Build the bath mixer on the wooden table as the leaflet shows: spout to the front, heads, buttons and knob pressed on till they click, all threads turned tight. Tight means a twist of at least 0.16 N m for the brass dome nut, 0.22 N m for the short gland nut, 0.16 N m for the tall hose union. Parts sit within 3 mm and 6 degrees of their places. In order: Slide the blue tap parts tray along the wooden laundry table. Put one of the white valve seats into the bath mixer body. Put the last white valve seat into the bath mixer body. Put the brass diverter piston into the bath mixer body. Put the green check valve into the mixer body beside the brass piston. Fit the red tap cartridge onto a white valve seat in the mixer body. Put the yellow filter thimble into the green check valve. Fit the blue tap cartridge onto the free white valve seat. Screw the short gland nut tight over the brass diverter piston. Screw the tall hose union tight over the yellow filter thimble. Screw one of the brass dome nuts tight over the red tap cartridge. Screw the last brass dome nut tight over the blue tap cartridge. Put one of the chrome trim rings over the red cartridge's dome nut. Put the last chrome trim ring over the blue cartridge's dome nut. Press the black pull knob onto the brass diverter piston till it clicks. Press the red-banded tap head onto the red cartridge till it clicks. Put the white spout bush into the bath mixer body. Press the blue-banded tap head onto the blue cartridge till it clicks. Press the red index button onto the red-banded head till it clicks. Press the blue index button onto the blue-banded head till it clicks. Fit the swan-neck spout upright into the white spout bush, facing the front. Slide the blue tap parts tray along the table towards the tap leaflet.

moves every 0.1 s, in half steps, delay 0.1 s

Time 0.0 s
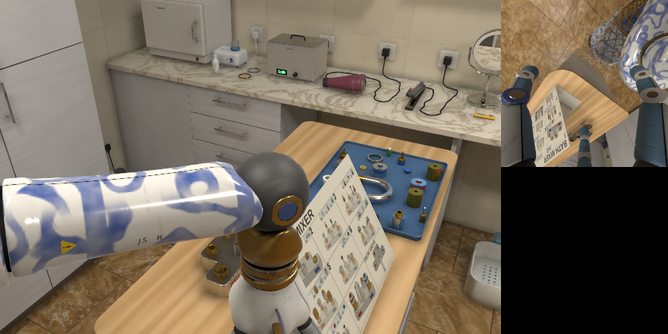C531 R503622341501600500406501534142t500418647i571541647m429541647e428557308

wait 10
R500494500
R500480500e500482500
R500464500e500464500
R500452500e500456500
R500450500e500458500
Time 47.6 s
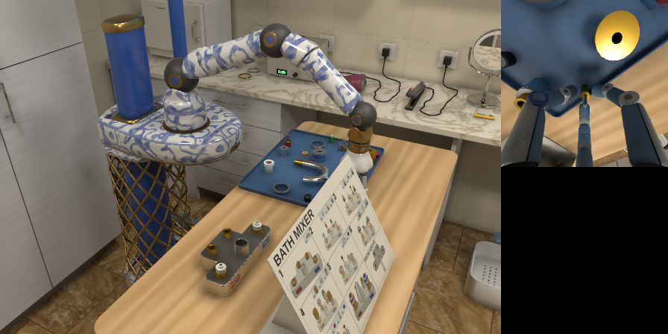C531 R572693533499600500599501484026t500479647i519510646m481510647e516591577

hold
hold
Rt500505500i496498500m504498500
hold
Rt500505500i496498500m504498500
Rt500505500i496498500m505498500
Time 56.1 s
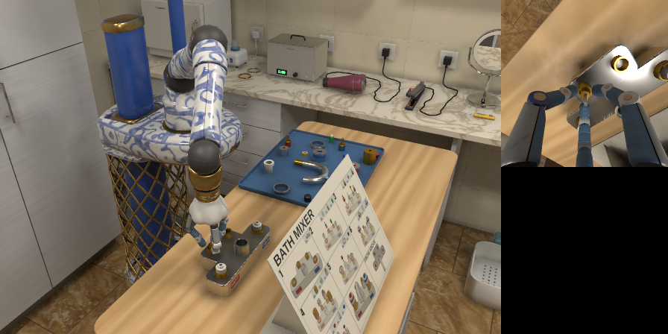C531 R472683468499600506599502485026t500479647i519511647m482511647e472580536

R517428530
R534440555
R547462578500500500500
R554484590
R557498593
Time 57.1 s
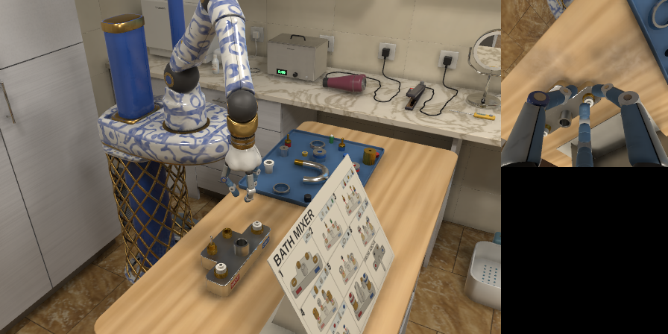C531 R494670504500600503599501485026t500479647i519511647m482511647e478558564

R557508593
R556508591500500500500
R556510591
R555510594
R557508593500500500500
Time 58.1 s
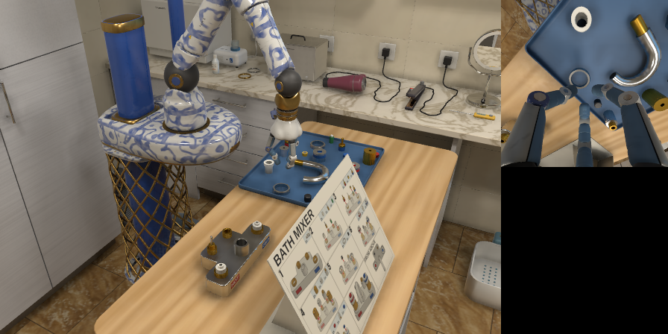C531 R525675553500600502599501485026t500479647i519511647m482511647e485552590

R556510591
R556510591
R556508591499500498500
R557508593
R557508593
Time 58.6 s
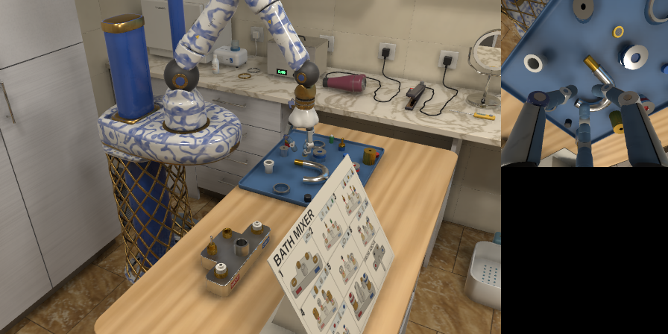C531 R540678578499600501599501485026t500479647i519511647m482511647e491555602

R557510593e526524551
R556510591
R556510591499498498500
R557510590
R557512590
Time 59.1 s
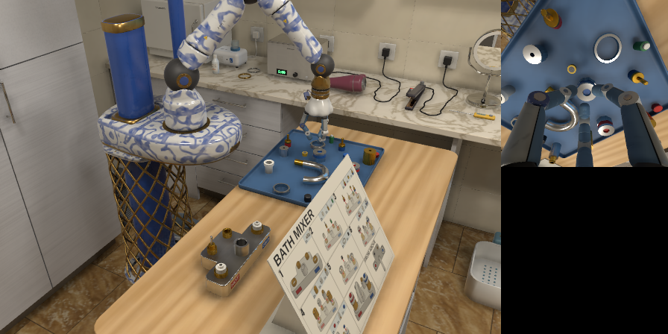C531 R555680603499600501599501485026t500479647i519511647m482511647e498562615

R553514585
R545516574499500498500
R534518558
R523518535
R511516517
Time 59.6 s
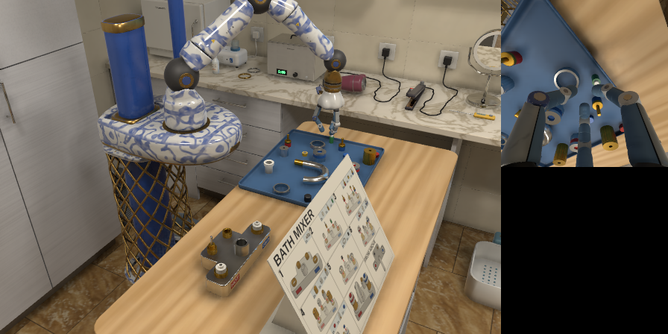C531 R568685624499600499599501485026t500479647i519511647m482511647e504572626

R504508505
hold
hold
hold
R500500500
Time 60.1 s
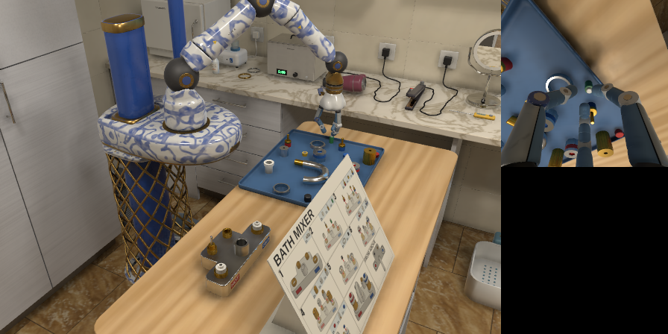C531 R570687626500600500599500485026t500479647i519511647m482511647e506574627

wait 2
R500500500
R504504502
R510512502
R510520502
R507522502
R503522500
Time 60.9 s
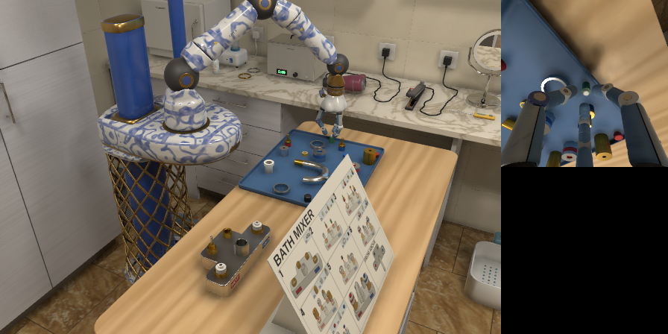C531 R571689627500600500599500485026t500479647i519511647m482511647e507576627

R502518499
hold
R500502500
hold
hold
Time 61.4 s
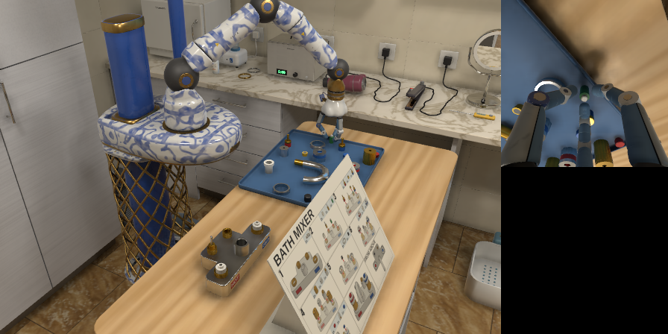C531 R572693627500600500599500485026t500479647i519511647m482511647e509578627

Rt500506500i495497500m505497500
hold
Rt500506500i494497500m505497500
Rt500506499i494497499m505497499
Rt500506499i494497499m505497499
Rt500502499i497499499m502499499
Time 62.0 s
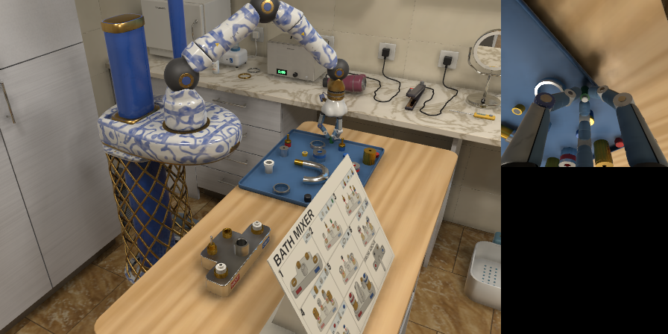C531 R572693627500600500599500485013t500486647i513507647m487508647e509578627

Rt500505497i493496496m507496496
Rt500509495i488493492m512493493
Rt500511494i485491491m514492491
Ri486492492m514492492
R500490500
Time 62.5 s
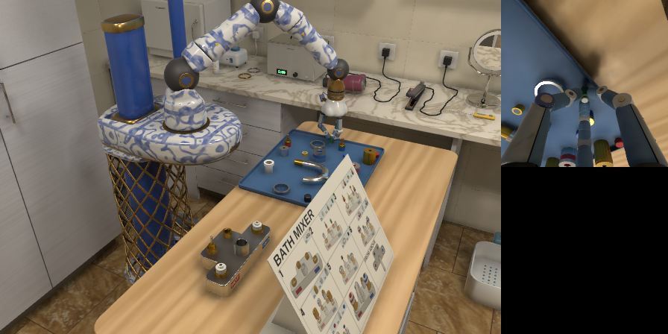C531 R572693627500600500599500485010t500487646i512507646m488507646e509578627

R499476498
R489460486
R475450463
R460454437e467450472
R450466419e468452467
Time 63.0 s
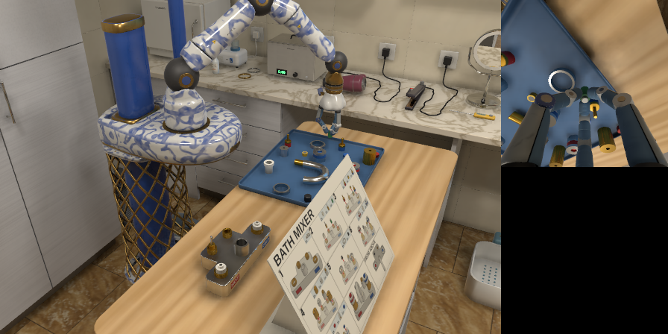C531 R568684622501600500599499485010t500488646i512507646m488507646e505572625

R443480410e472456459
R440490407e476462455
R440494407e476468455
R442494408e476474455
R440494407e478476454
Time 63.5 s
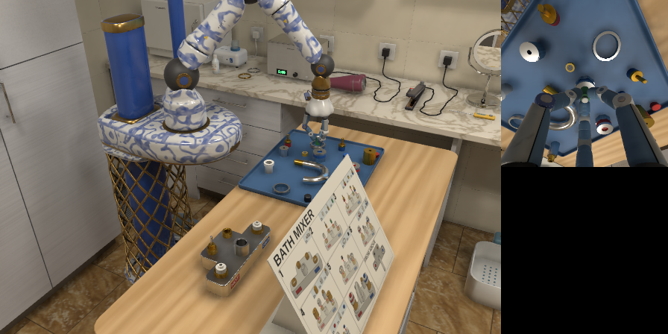C531 R553680598501600500599499485010t500488646i512507646m488507646e497561614

R440494407e478478454
R442494408e479482455
R443494410e479486455
R442494408500502500500e479486455
R440496407
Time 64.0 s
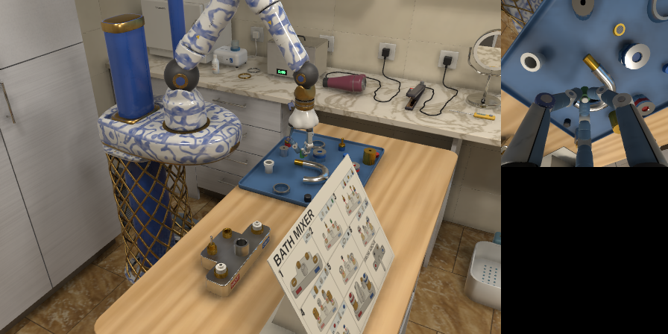C531 R537679573500600500599500485010t500488646i512507646m488507646e491555601

R443494407
R442494408
R442494408
R442496408
R443496407
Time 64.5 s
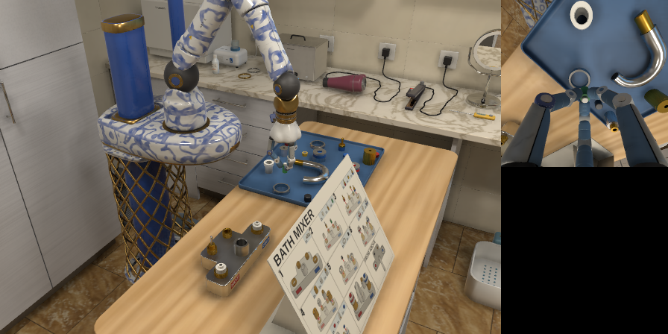C531 R521677548501600500599499485010t500488646i512507646m488507646e486553588

R443494407
R440494407
R442494408e490510456
R443494407e492514455
R442496408e490516452
